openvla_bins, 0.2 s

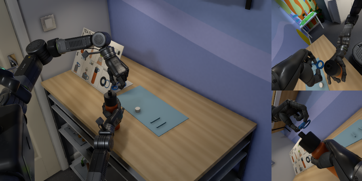R -135 70 1295, -46 -50 73, 87 -41 27, 25, tips 25 39 122, 20 100 125, 3 59 122, -15 65 123, -31 111 98. L -80 -15 1216, 6 82 57, -65 -40 64, 11, tips 18 -28 107, 18 -63 108, 6 -44 63, -10 -43 56, -22 -42 51. Base. Camera 900, -6 -82 -57

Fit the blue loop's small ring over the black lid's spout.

128 128 128 128 128 128 27 128 128 128 128 128 128 128 128 128 128 128 128 128 128 128 115 130 126 129 139 136 0 128 128 128 128 128 128 128 128 128 128 128 128 128 128 128 128 128 128
